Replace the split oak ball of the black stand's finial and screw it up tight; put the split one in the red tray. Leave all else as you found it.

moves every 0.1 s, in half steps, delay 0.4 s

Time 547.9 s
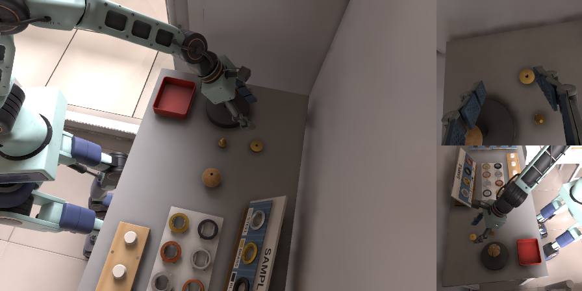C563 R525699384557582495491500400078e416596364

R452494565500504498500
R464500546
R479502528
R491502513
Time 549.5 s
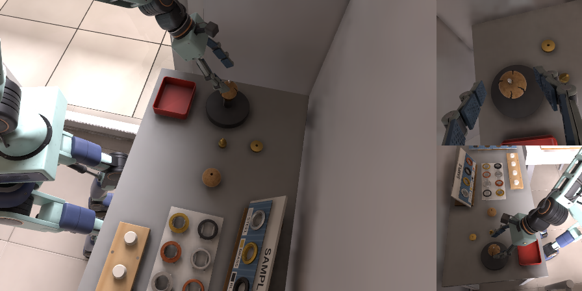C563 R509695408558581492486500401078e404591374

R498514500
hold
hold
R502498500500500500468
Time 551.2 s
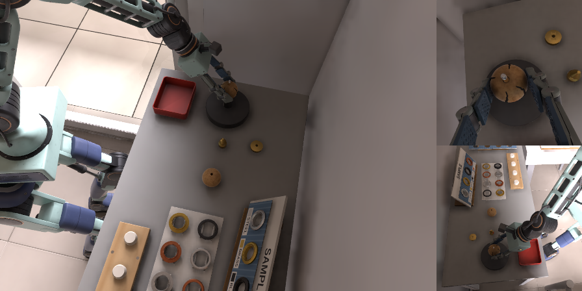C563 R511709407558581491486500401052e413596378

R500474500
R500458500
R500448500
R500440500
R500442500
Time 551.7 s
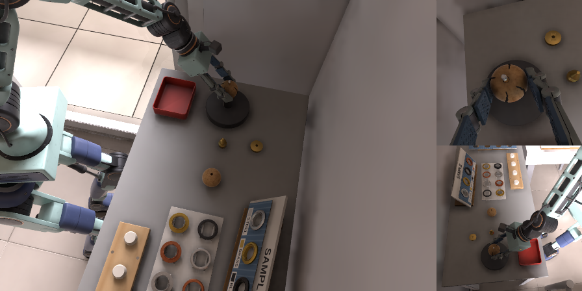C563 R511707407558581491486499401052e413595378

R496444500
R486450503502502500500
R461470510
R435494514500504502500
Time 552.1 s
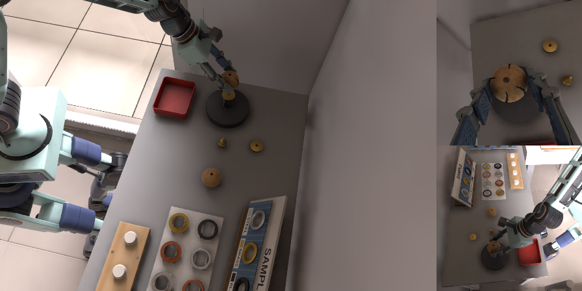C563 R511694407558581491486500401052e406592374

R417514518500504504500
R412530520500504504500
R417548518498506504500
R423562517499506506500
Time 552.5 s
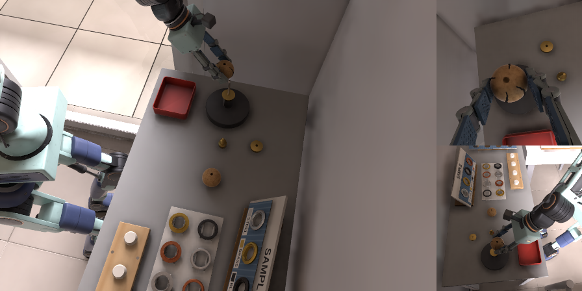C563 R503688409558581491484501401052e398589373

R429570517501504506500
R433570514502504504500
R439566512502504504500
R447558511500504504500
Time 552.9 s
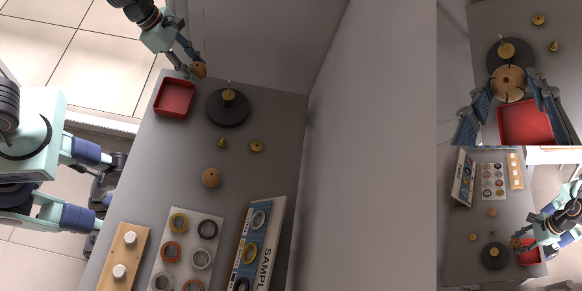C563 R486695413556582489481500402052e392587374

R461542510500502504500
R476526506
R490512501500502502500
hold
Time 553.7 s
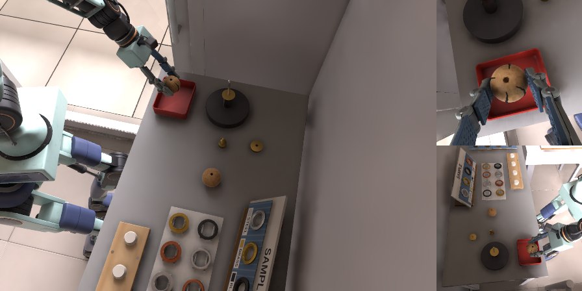C563 R468715417552585487476500403052e397589380

R504558498500498500500
R502550498
R500530500
R498514500
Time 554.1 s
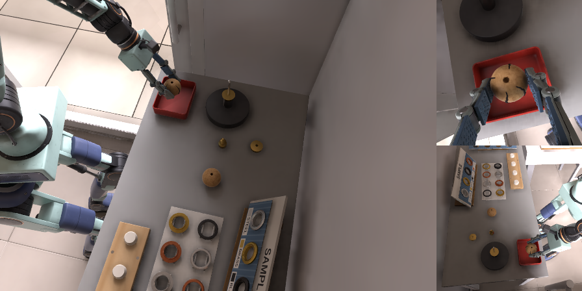C563 R468720416552585487476500403052e399590381

R500504500
hold
hold
hold
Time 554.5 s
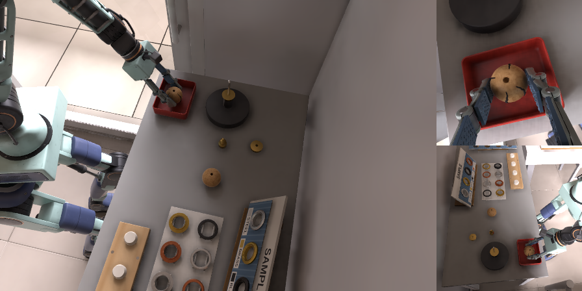C563 R468729416552585488477500403052e407594386

R500500500500500500512
hold
hold
hold
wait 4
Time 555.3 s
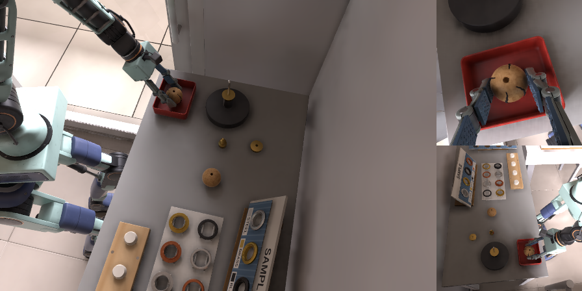C563 R469729416551585488477500403052e408595387

R500498500
R500486500
R500472500
R500448500
R502430498
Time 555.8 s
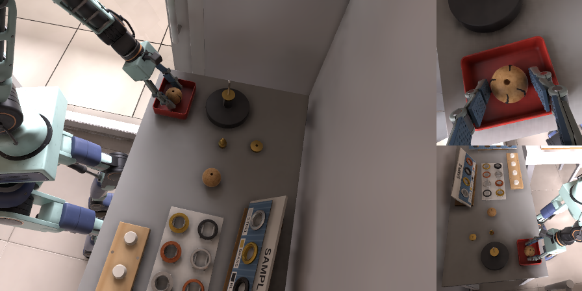C563 R469729416551585488477500403064e408595387

R507428489500502500500
R514444477500506500514
R528470453500510500500
R540492430500514500500
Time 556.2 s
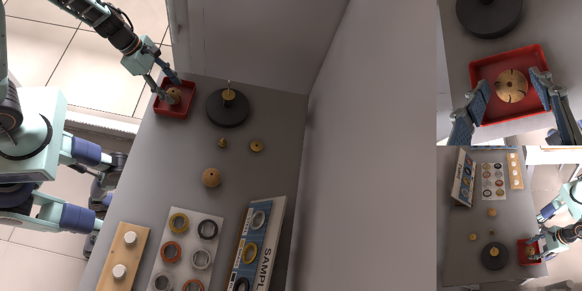C563 R469718416552585488477500403064e399590381

R546502413500516498500
R545504407498518498500
R543504404498518498500
R541504404498518498500
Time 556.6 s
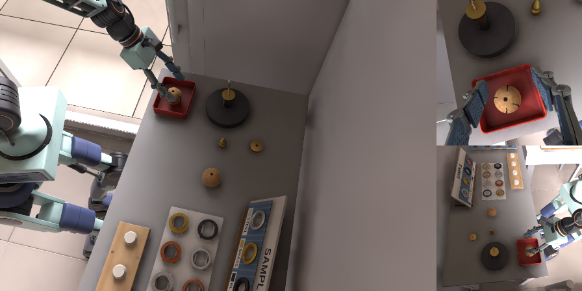C563 R473711408551585485472500404075e394588377

R537502404500518498500
R537502402500518498500
R535504402498518498500
R533504402498518498500
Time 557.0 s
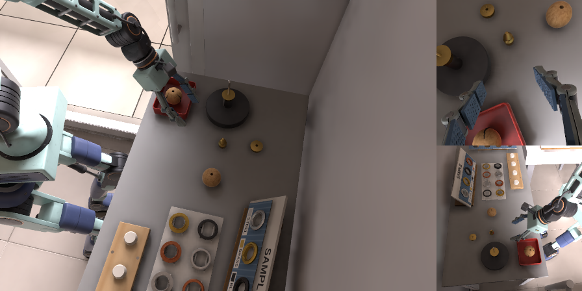C563 R483712388549584478460500408078e396588374

R528502409498516498500
R521500420498514498500
R515500444500510498500
R509500465500506498500
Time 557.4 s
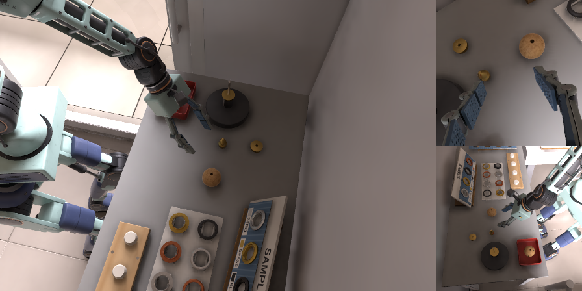C563 R491712366546584471447500415078e401589370

R504500484
hold
hold
hold
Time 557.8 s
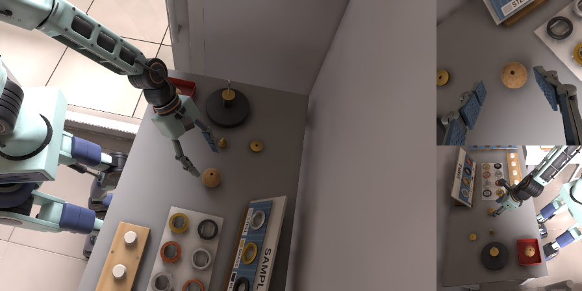C563 R496713351544583467440500420078e405591367

R502508498
R506520495
R511538491
R515552489
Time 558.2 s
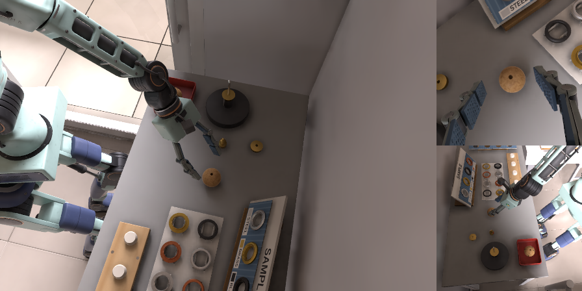C563 R496713350544583466440500420078e405591366

R515558489500502500500
R511556491
R506542495
R502526498
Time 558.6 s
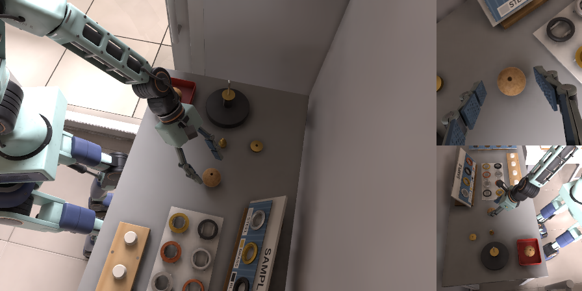C563 R498719348544583466440500420078e409593367

R500512502
hold
hold
R500498498500500500468
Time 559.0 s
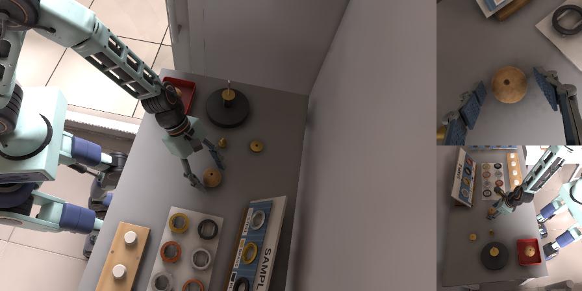C563 R500730347544583466439500421078e420598369

hold
R500500500
hold
hold
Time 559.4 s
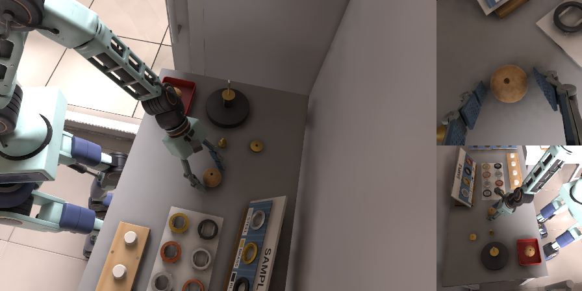C563 R500731347544583466439500421077e421599369

hold
hold
R500500500500500500493
R500500500500500500504
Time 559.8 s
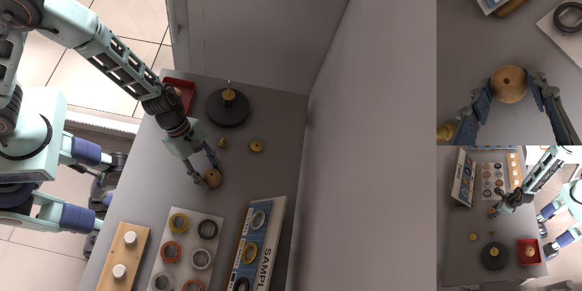C563 R500730347544583466439500421052e421599369

hold
hold
hold
hold
R500488500
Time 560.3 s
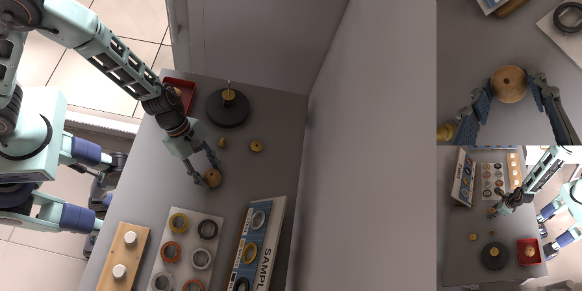C563 R500730347544583466439500421052e421599369

R500472504500498500500
R500452518500496500500
R499438534500492500500
R497434557500486500500
R497436573500482500500
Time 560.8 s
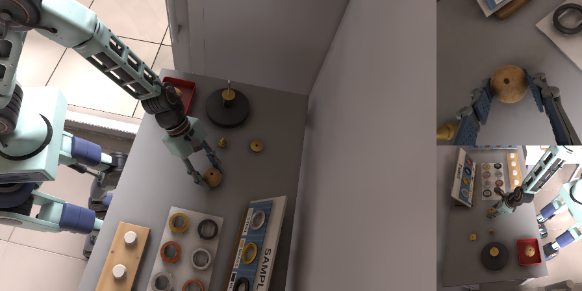C563 R500729347544583466439500421052e420599369

R498436581500480500500
R500438582500480500500
R500436582500480500500
R498438581500480500500
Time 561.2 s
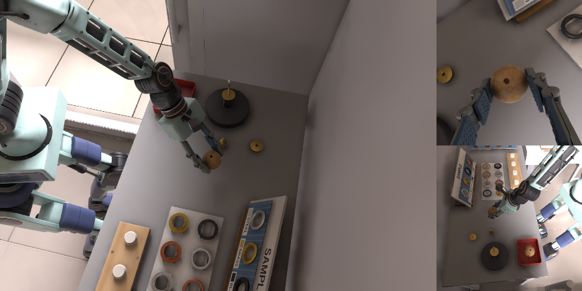C563 R499715356547583470446500416052e410593368

R498438581502480500500
R500440582502480500500
R499448591500478500500
R499458593500478500500
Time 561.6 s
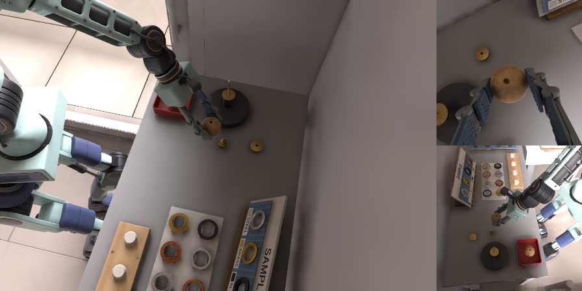C563 R499701375551583477459499409052e399589369

R498474587500482500500
R499488576500484500500
R499496556500488500500
R499500536502492500500
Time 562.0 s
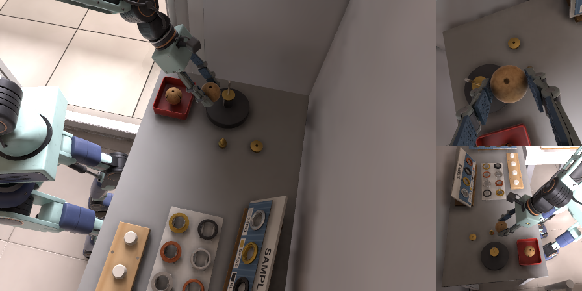C563 R498689394554583485474500403052e392587370

R499500514
R500500504
hold
hold
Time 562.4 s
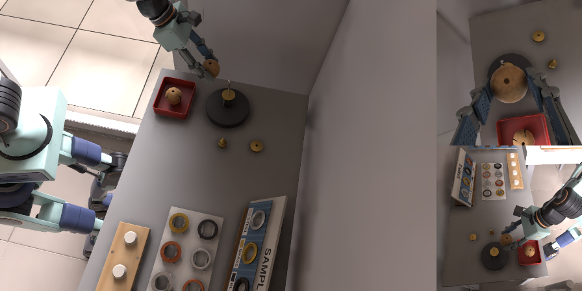C563 R497686408555583491485499401052e393587372

R510500497
R524500496
R540500494
R549500491
R547504491
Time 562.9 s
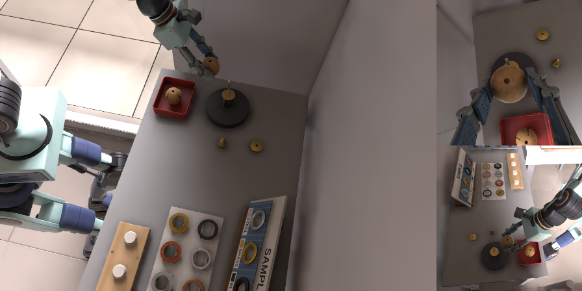C563 R497686410555583492485500401052e394588372

R542510494
R526516498
R508520499
R500516500
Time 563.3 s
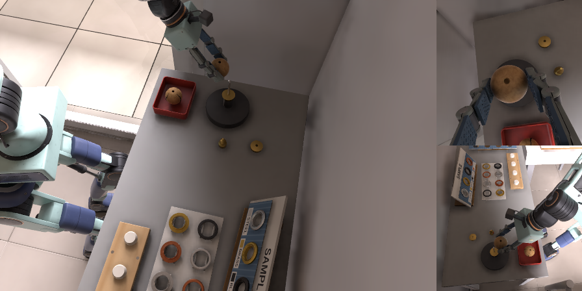C563 R507686408555583492485500401052e402590373

R500514500
R500514500
R498510500
R498504500
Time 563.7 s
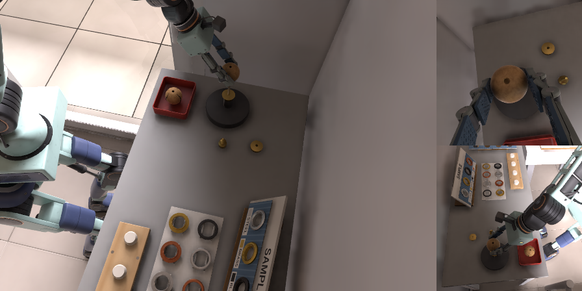C563 R511690407555583492485500401052e405591373

hold
R500500500
hold
R500502500
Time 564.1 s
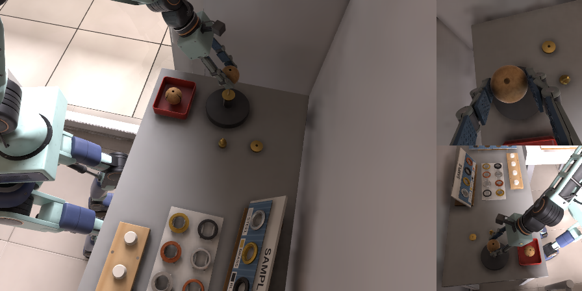C563 R511693407555583492485500401052e407592374

R500512500
R500524500
R500536500
R500544500
R498548500
R498544500
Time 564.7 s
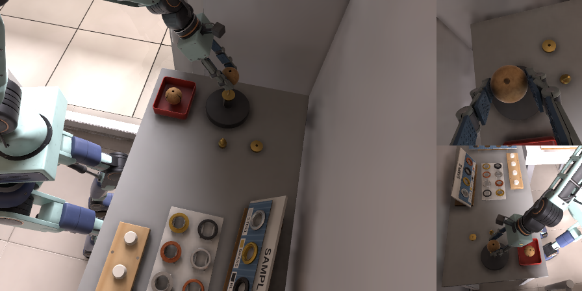C563 R511695407555583492485500401052e407592374

R498534500
R498522500
R498512500
hold
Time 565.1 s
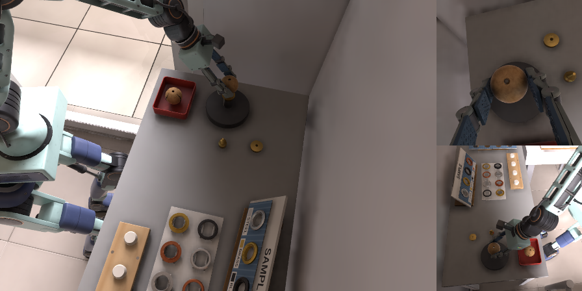C563 R511705407556583492485500401052e412595377

hold
hold
R498500500500500500516
hold
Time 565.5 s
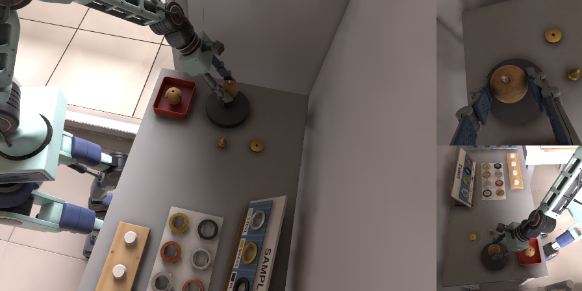C563 R511709407556583492485500401052e414596378

R500498500
hold
hold
hold
R500494500
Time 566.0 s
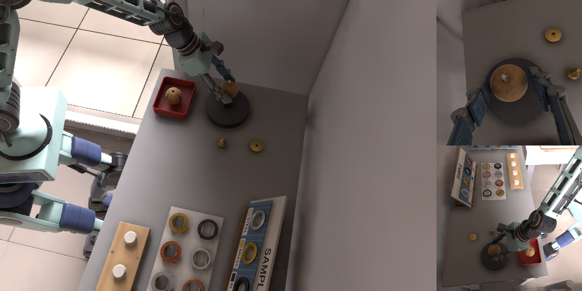C563 R511709408556583492485500401068e414596378

R500482500
R500462500
R500440500
R504426498
R507424491
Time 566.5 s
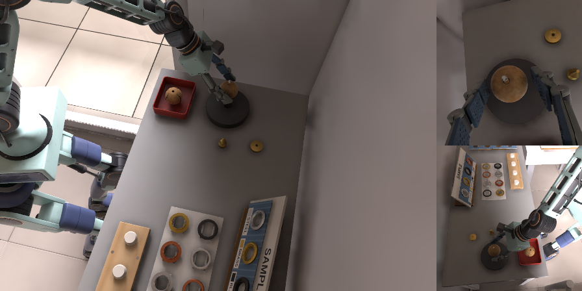C563 R511707407556583492485500401068e413595377

R518442474500496500487
R533470449500492500500
R546500429500490500500
R551522423500490498500
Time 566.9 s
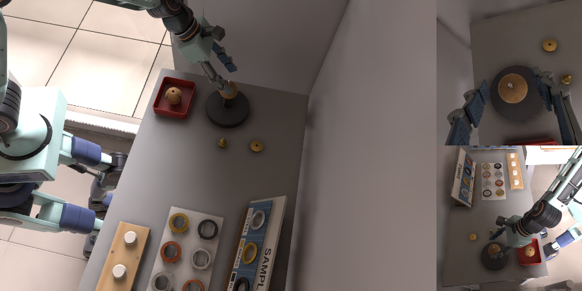C563 R511694407556583492485500401068e408593374

R547544427500490498500
R538562438502490498500
R533576447502488496500
R530584453500488496500
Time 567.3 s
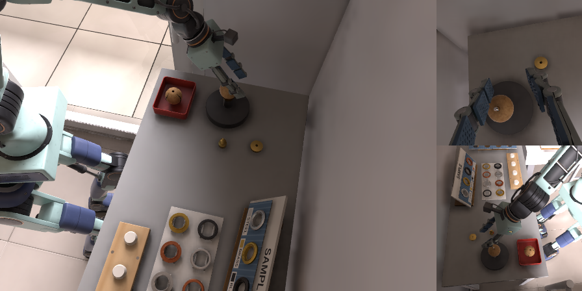C563 R519689395556583495491500400055e407592369

R526584457500490498500
R523578464500492498500
R517558470500494498500
R510538481500496498500
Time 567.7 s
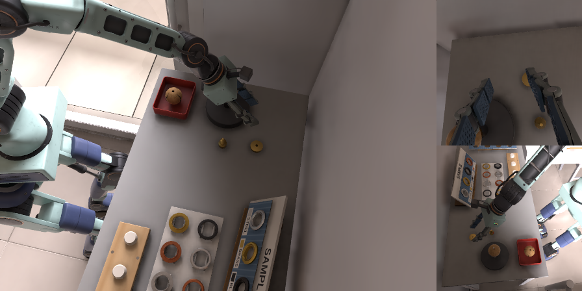C563 R528703382558582500500501400055e416596362

R507520489
R502508498500498500500
hold
hold
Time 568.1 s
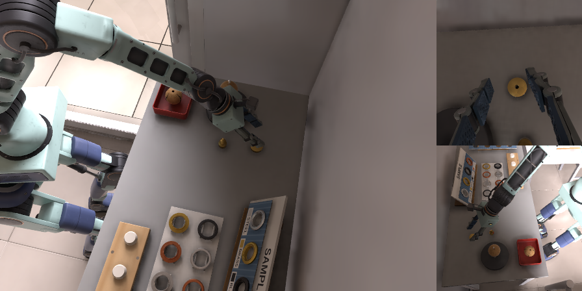C563 R533719375558581503505500400055e427603359

hold
R500510500
R500524498
R500540498
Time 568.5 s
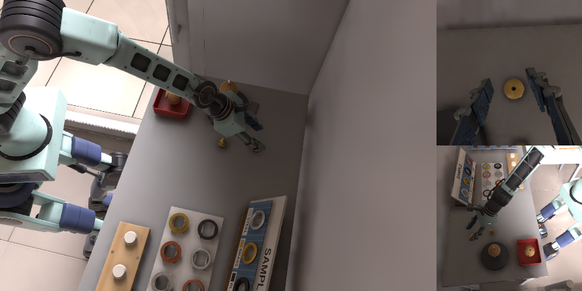C563 R533720374559581504507500400055e428605359

R500548498
R498540498
R500522498
R500510498
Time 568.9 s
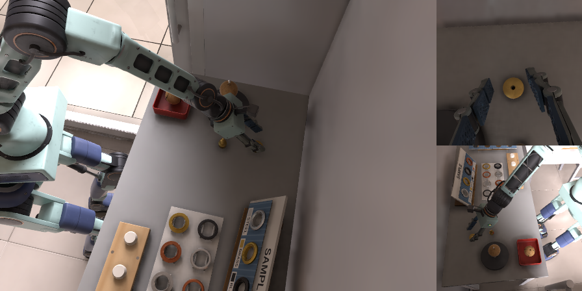C563 R533724374559581504507500400055e430605360

hold
hold
R500498500498500500477
hold
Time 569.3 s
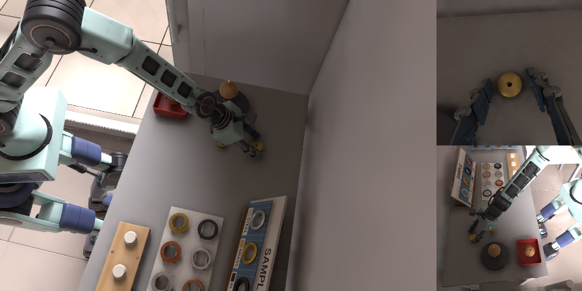C563 R533731373559581504507500400055e434609366

hold
R500500500
hold
hold
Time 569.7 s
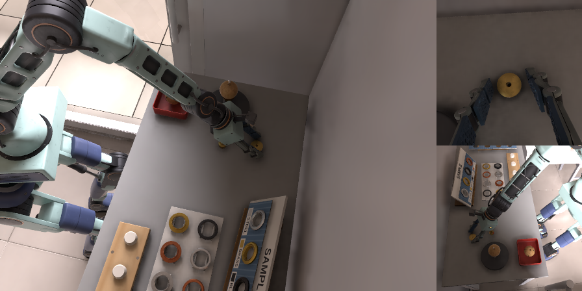C563 R533731373559581504507500400051e434609367

R500500500500500500495
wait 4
R500488500
R498472502
R491446509500502500500
R486424517502506500500
